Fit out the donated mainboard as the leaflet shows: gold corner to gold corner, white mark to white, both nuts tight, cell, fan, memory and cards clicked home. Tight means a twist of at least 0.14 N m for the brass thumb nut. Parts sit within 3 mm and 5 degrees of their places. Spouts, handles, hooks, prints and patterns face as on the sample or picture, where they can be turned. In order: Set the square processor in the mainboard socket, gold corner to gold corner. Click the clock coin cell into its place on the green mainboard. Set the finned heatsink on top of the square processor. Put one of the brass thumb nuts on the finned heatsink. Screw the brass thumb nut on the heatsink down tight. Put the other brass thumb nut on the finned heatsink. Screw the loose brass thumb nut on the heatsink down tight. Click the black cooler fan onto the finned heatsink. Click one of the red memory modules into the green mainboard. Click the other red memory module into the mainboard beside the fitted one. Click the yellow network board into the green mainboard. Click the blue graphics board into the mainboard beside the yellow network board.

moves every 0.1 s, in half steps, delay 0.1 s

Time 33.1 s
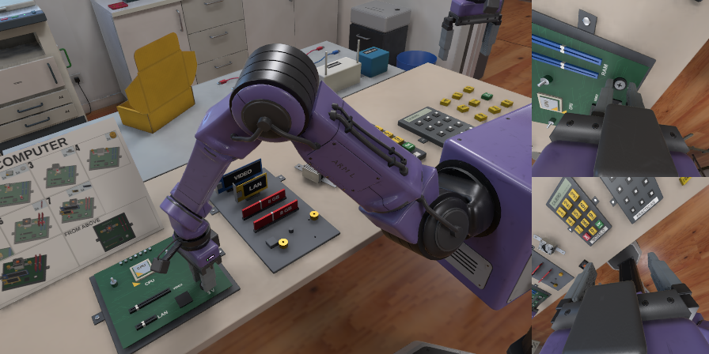C538 R614602487500600500600500508094e691560458 L453674383498600498568500427027e498553358

hold
hold
hold
L500502500
L500508500
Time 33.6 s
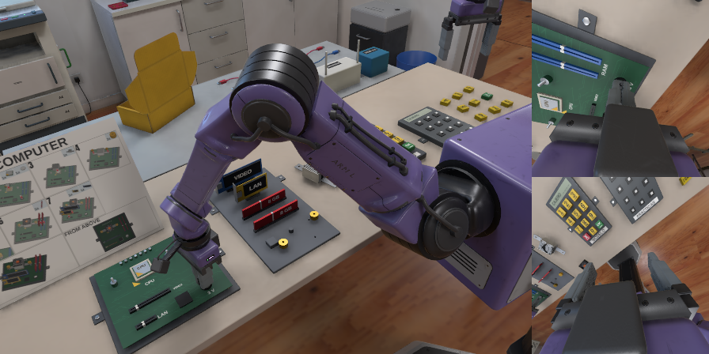C538 R614602487500600500600500508094e691560458 L453674383498600498568500427005e498553358

L500516500
L500522500
L500526500
L500532500
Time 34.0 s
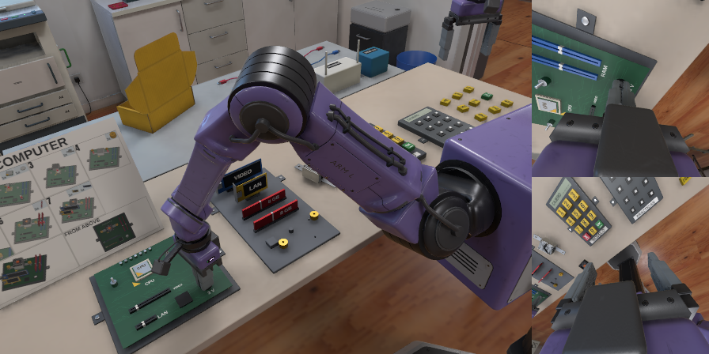C538 R614602487500600500600500508094e691560458 L453676383498600498568500427005e497554358

L500536500
L500538500
L500540500
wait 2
L500536500
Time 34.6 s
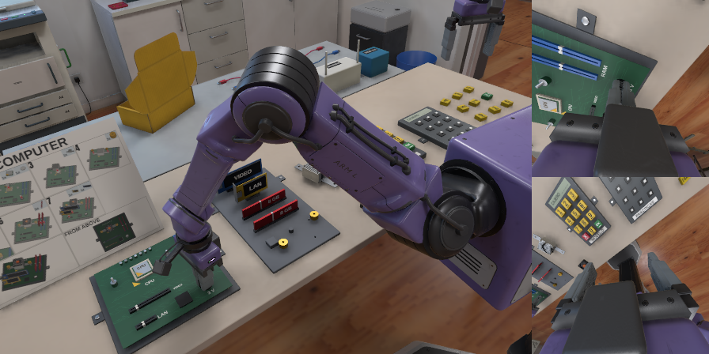C538 R615602487500600500600500508094e691560458 L453676383497600499568501427005e497555359

L500530500
L502514501499498496500
L506494507499496496500
L517476522499488498500
L531458541502480499500
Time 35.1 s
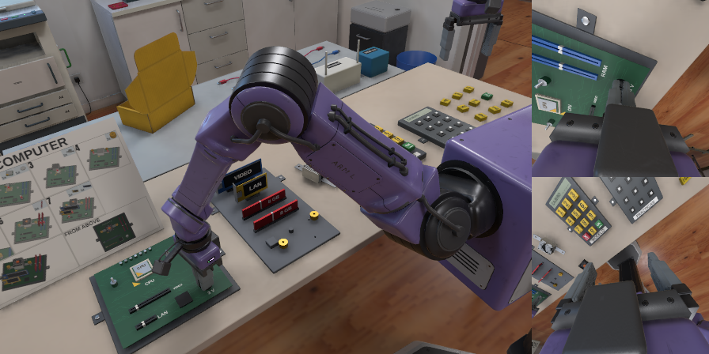C538 R614602487500600500600500508094e691561458 L453676383498600498569500427005e497554358

L547452561501470502500
R506500500 L562460578502462499500
L570472590502456499500
L569480595502454499540
